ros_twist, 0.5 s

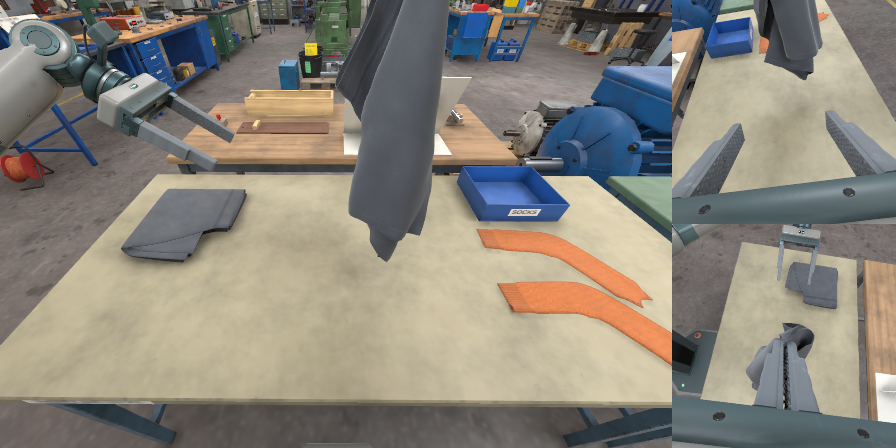R 589 -134 659, 0 58 -81, 100 -1 0, 3. L 612 228 326, 0 -80 -59, -100 0 0, 102. Base. Head 0 43. Camera 139 1 569, 73 0 -69, 0 -100 0

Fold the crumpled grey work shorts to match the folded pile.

right_twist: {linear: {x: -0.006, y: 0.003, z: 0.017}, angular: {x: 0.03, y: 0.00, z: 0.00}}
right_gripper: {position: 0.000}
left_twist: {linear: {x: -0.006, y: 0.002, z: 0.006}, angular: {x: -0.02, y: 0.00, z: 0.00}}
left_gripper: {position: 0.102}
cmd_vel: {linear: {x: 0.000, y: 0.000}, angular: {z: 0.000}}
head: {pan: 0.00, tilt: 0.00}
